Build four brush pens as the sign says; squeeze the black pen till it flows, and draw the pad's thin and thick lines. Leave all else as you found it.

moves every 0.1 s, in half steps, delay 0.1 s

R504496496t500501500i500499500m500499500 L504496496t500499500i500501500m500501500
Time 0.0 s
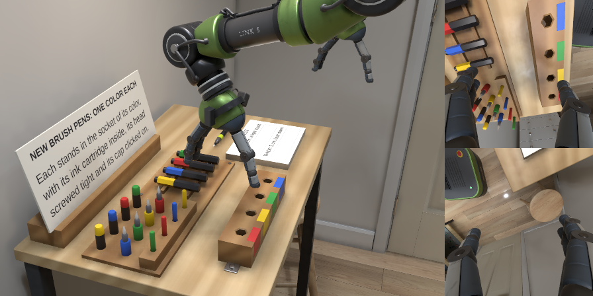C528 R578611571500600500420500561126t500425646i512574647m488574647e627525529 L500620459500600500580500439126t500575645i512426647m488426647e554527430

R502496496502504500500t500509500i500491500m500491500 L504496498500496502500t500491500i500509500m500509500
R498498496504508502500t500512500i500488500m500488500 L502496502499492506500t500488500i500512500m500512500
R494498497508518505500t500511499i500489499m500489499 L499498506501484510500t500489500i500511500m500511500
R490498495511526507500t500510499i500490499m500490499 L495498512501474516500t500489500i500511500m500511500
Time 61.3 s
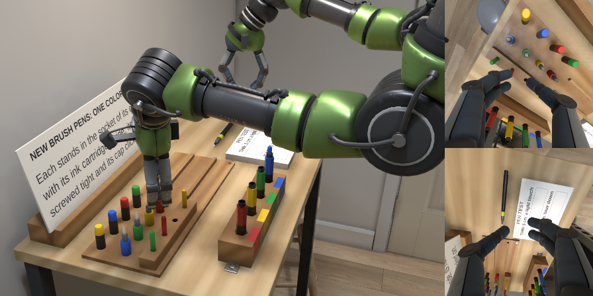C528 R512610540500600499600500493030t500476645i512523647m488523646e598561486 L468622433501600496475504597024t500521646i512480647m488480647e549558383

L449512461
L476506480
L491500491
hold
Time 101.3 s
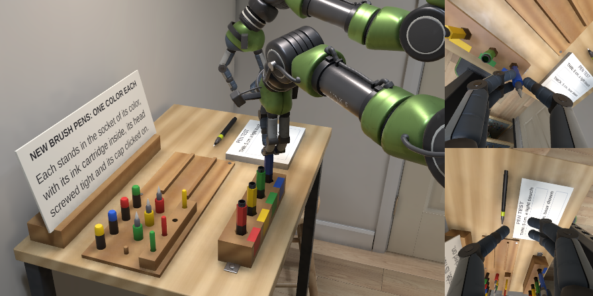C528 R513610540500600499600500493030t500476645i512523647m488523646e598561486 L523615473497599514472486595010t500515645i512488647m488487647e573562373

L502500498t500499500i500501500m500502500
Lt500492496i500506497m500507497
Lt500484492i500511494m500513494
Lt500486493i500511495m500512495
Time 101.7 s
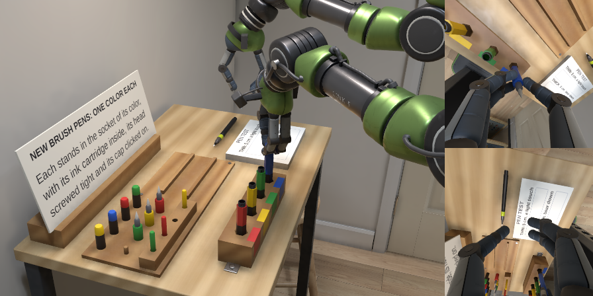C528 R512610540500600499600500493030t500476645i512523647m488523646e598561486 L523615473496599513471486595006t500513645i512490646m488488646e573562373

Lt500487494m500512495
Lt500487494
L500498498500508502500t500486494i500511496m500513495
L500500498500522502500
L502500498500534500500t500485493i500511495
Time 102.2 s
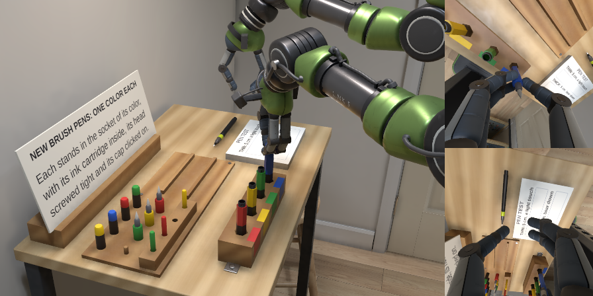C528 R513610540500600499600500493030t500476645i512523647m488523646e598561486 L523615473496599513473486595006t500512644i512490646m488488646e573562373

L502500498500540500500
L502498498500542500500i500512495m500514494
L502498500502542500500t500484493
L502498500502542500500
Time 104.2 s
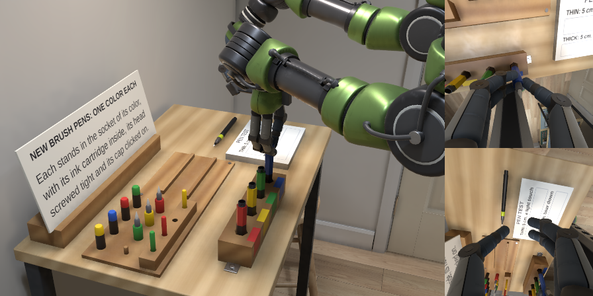C528 R513610540500600499600500493030t500476645i512523647m488523646e598561486 L524615473507599511553487584005t500512644i512490646m488490646e564561384

hold
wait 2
Lt500483492i500514494m500513494
Lt500492497i500506498m500506498
Lt500501500i500499500m500499500
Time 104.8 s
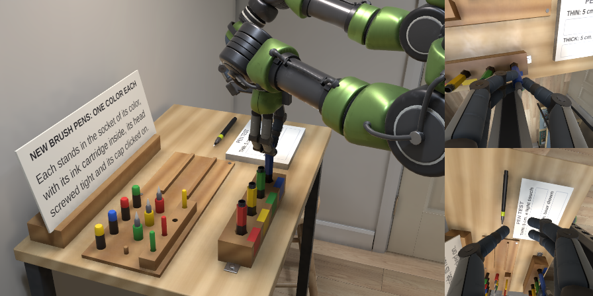C528 R513610540500600499600500493030t500476645i512523647m488523646e598561486 L524615473507599511551487585005t500513644i512490646m488490646e565561383

Lt500502500i500498500m500498500
Lt500503500i500497500m500497500
L500500498t500503500i500497500m500496500
Lt500507500i500491500m500491500
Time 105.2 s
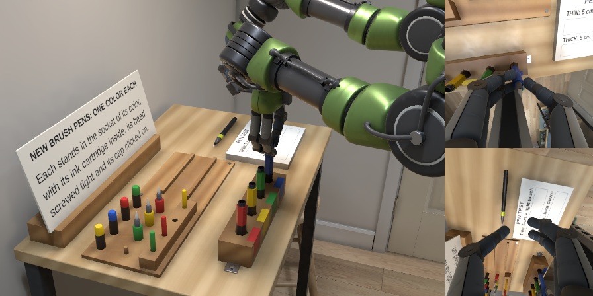C528 R513610540500600499600500493030t500476645i512523647m488523646e598561486 L524615472507599512551486585012t500516645i512487646m488487646e565561383

hold
hold
Li500498500
hold
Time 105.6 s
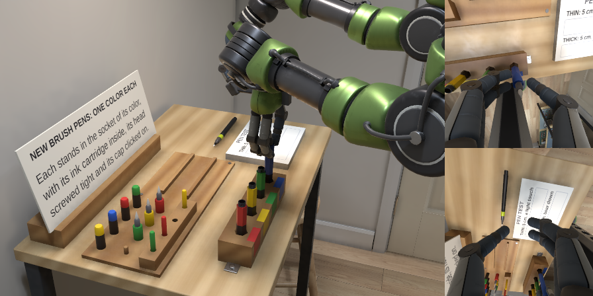C528 R513610540500600499600500493030t500476645i512523647m488523646e598561486 L524615473507599512551486585026t500522645i512479646m488479646e565561383

hold
L502482498
L500462496
L499428494
L491410485500498500500t500497500i500504500m500503500
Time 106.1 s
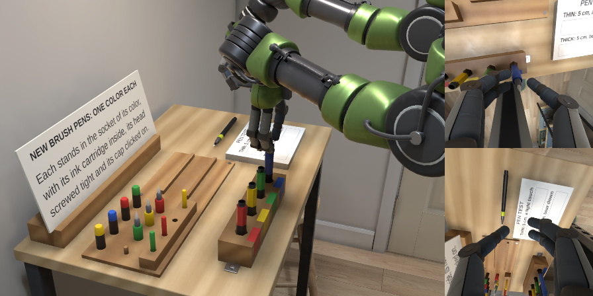C528 R513610540500600499600500493030t500476645i512523647m488523646e598561486 L523609472507599512551486585026t500522645i512479646m488479646e565561383

L467434463496490502500m500504500
L441476437494484503500t500497500
L423516417491478505500t500496499i500503499m500503499
L417532412490476505500t500499500i500501500m500501500
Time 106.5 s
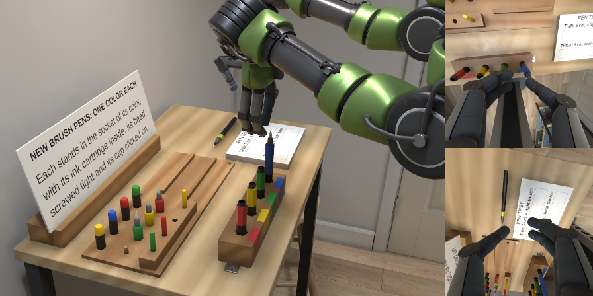C528 R513610540500600499600500493030t500476645i512523647m488523646e598561486 L514602463504599510544489589018t500518645i512483646m488483646e565561381

L416540410490476505500t500496499i500504499m500504499
L415542412490476505500t500500501i500499501m500500501
L415542412489478507500t500497499i500503499m500502499
L417542412489476507500t500502501i500498501m500498501
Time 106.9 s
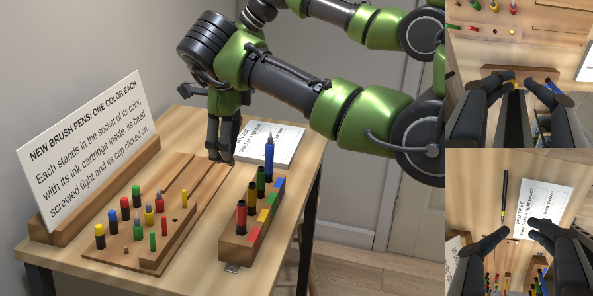C528 R512610540500600499600500493030t500476645i512523647m488523646e598561486 L499610447501600504530496595015t500516645i512485646m488484646e564561379

L415540414489476507500
L415540414489476507500
L417540414489478507500i500499500
L423538419491478505500
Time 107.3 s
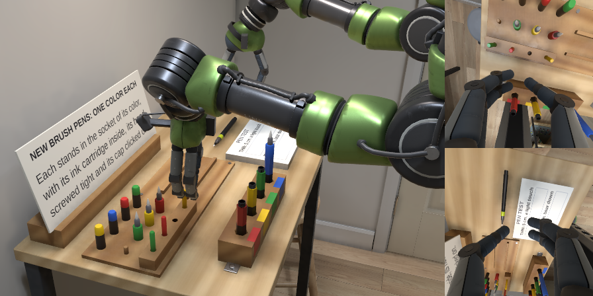C528 R513610540500600499600500493030t500476645i512523647m488523646e598561486 L483617431497600497516503599017t500518645i512483647m488483647e560561379

L439528436493482505500
L458520454494488503500
L478510474
L493502489498498502500
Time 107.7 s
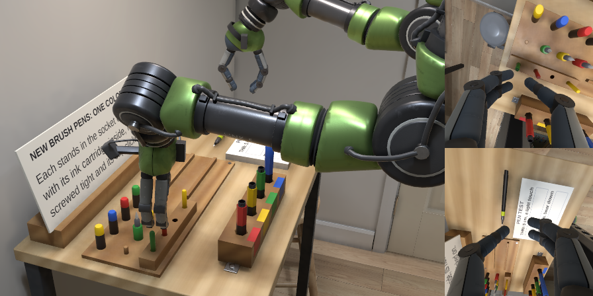C528 R512610540500600500600500493030t500476645i512523647m488523646e598561486 L474622422496600493507507600018t500518645i512483647m488483647e556560379

L500498498
hold
hold
hold
hold
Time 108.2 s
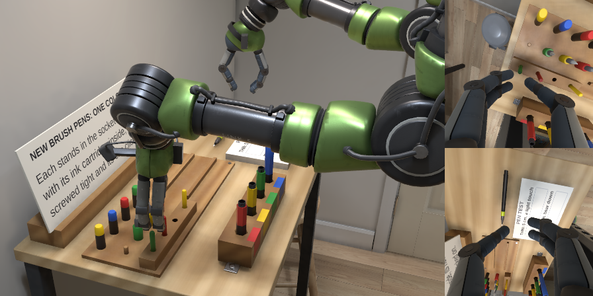C528 R512610540500600500600500493030t500476645i512523647m488523646e598561486 L474622422496600493507507600018t500518645i512483647m488483647e556560379

hold
hold
L502498500
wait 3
L502510500
L502520500
L500530500
L500530500
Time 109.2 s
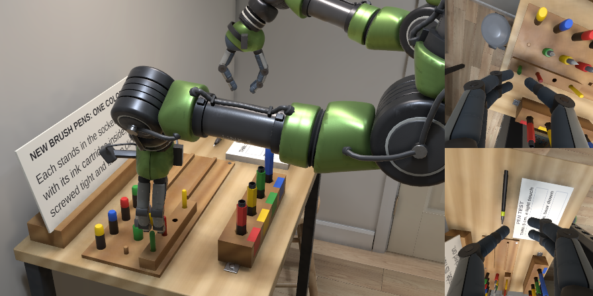C528 R512610540500600500600500493030t500476645i512523647m488523646e598561486 L474624422496600493507507599018t500518645i512483647m488483647e556560379

L500528500
L502520500
L502512498
hold
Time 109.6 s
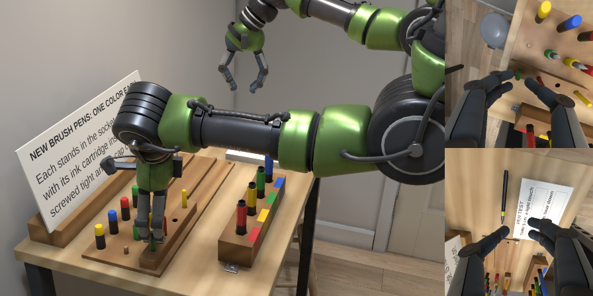C528 R512610540500600500600500493030t500476645i512523647m488523646e598561486 L473629422496600493507507600018t500518645i512483647m488483647e555560379

hold
Lt500496500i500504500m500505500
Li500505500
Lt500495500i500505500m500506500
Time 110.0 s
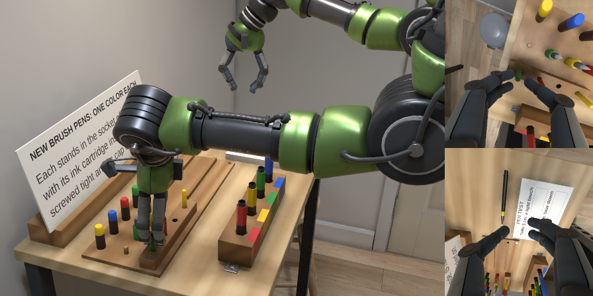C528 R513610540500600500600500493030t500476645i512523647m488523646e598561486 L473629422495600493507507600012t500515645i512486647m488486647e555560379

Lt500495500i500505500m500506500
Lt500495500i500505500m500506500
Lt500495500i500505500m500506500
Lt500499500i500501500m500503500
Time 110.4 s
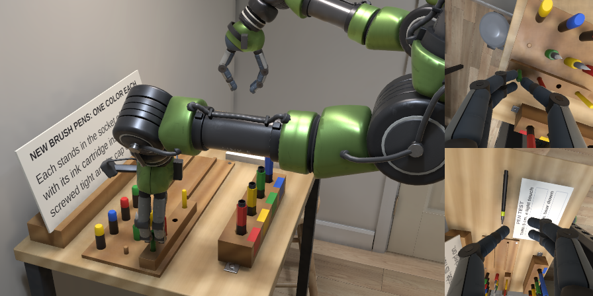C528 R512610540500600499600500493030t500476645i512523647m488523646e598561486 L473629422495600493507507600002t500510646i512490647m488493647e555560379

Lt500498498i500503498m500502498
Lt500496498i500505498m500502498
Li500505498
Lt500495498i500505498m500502499
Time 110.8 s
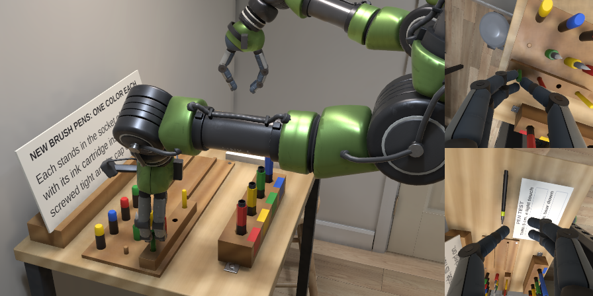C528 R512610540500600500600500493030t500476645i512523647m488523646e598561486 L473629422495600493507507600000t500509645i512490647m488495645e555560379

hold
Lt500496499m500501500
Li500506498
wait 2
L502484500
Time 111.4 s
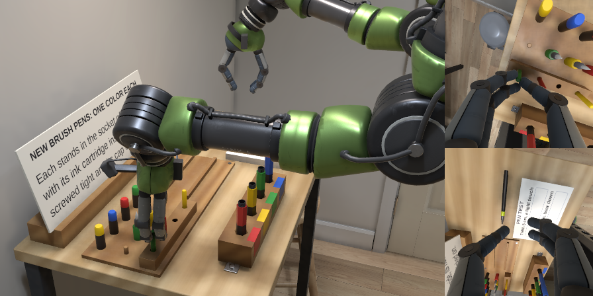C528 R512610540500600500600500493030t500476645i512523647m488523646e598561486 L473629422495600493507507600000t500509645i512490647m488496645e555560379

L502466500
L504442500
L510426505
L534422523500494500500
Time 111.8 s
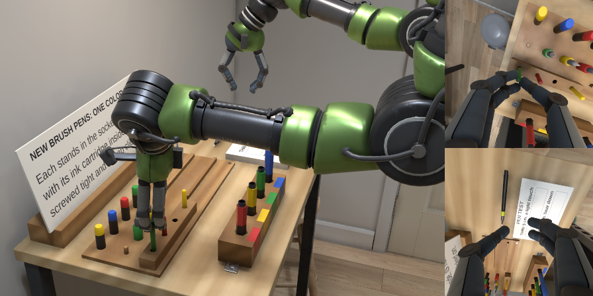C528 R512610540500600500600500493030t500476645i512523647m488523646e598561486 L474621422495600493507507600000t500509645i512490647m488496645e557560379

L562428546500490500500
L587444564500486500500
L596454573500486500500
L600462575500484500500
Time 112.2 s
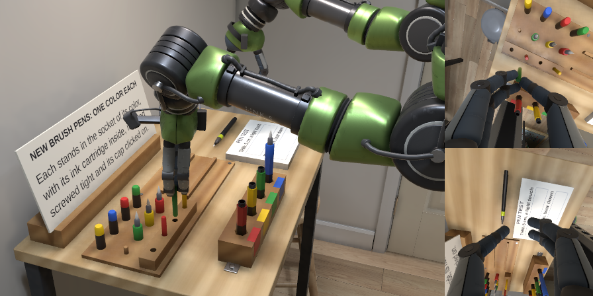C528 R512610540500600500600500493030t500476645i512523647m488523646e598561486 L485610431495600493500508600000t500509645i512490647m488496645e563561378

L600464575500484498500
L600466575500484498500
L600466575502486498500
L598470575502486500500
